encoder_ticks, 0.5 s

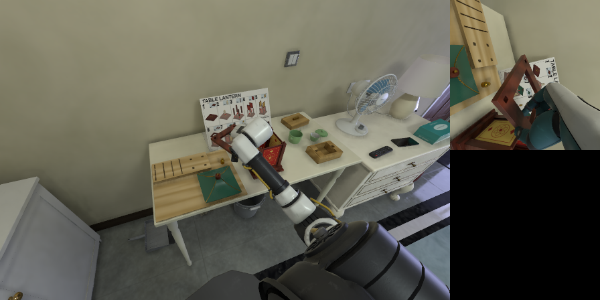R joints 10 34 111 11 -76 -10, 490 -446 241, 12 -49 -86, 98 17 4, 10, tips 15 30 124, 15 65 125, 6 45 63, -10 43 56, -22 42 51. Torso joints 445. Base. Head -34 43. Camera 60 -52 752, 60 -41 -69, -57 -82 0
2163,2431,3312,2171,1178,1931,10,15,30,124,15,65,125,6,45,63,-10,43,56,-22,42,51,445,0,0,2048,1656,2540

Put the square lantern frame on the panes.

2157,2569,3232,2157,1152,2158,0,20,69,104,23,27,105,6,44,63,-10,44,56,-22,42,51,445,0,0,2048,1656,2540
